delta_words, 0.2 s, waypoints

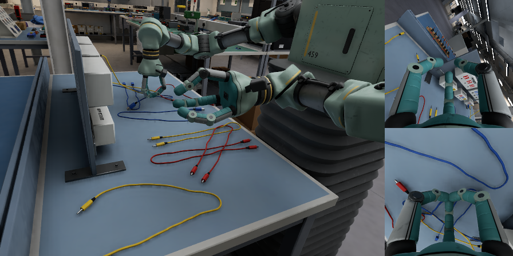R -136 337 904, 0 100 0, -99 0 -14, 0, tips 0 -7 134, 7 4 134, -7 5 134. L -6 169 438, -95 10 -30, -10 -99 -3, 26, tips 0 21 147, 18 -11 147, -19 -11 147. Base. Camera 384, 4 46 89, 100 -8 0

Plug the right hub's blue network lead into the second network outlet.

R right 5 down 1 away 2 tipaway 0 open 1t500511492i487493489m514491488 L away 1 tipaway 0 open 1t500501499i500500500m500500500 B500500500
